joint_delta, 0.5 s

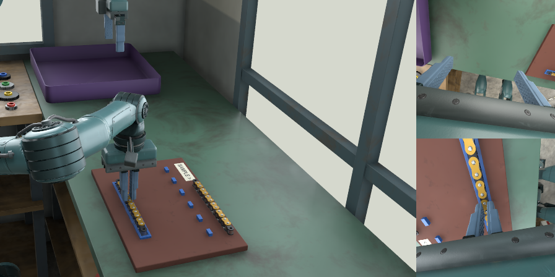R joints 120 49 -116 109 -72 82 -35, 430 -221 44, -1 0 -100, -100 1 1, 8. L joints 140 23 -127 64 -45 100 -150, 507 202 266, 0 0 -100, 0 -100 0, 110. Torso joints 265. Base. Camera 126 -1281 727, 38 82 -44, 92 -39 7

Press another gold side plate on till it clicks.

R507546500497492523458501 L500501500500500500499500 B500500500
